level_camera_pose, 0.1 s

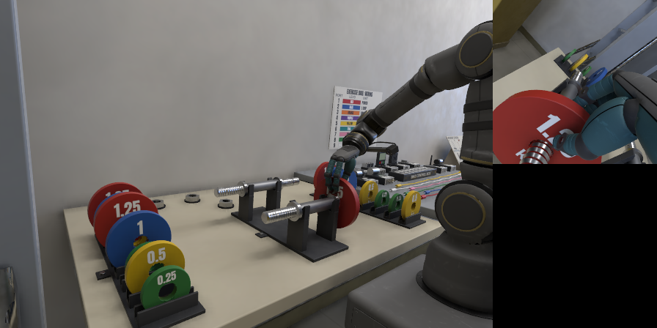R 223 169 668, -22 96 -17, -76 -27 -59, 12, tips 12 23 105, 20 48 105, 5 47 105. Base. Camera 301, 1 18 98, 100 -4 0
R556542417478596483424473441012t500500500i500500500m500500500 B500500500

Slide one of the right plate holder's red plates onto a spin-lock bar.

R555542417478596483424472441013t500502500i500502501m500502501
